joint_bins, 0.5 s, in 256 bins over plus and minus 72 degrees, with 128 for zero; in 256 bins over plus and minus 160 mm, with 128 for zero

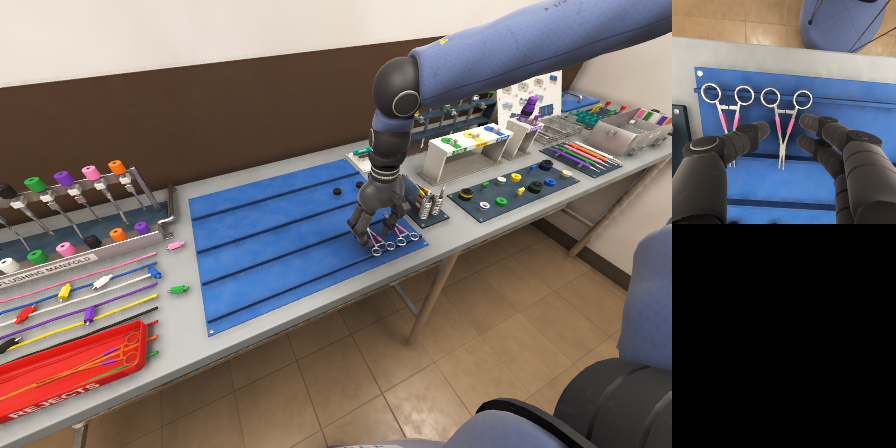R joints 125 45 -125 132 -67 12 68, 576 -241 33, 0 0 -100, -22 97 0, 37, tips 0 -31 177, 15 29 177, -15 29 178. Torso joints 602. Base. Head -14 44. Camera 135 -26 537, 69 -17 -70, -24 -97 0

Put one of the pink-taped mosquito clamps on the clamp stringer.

126 128 128 128 128 126 128 60 128 130 128 128 126 128 128 126 128 128 128 128 128 128 128
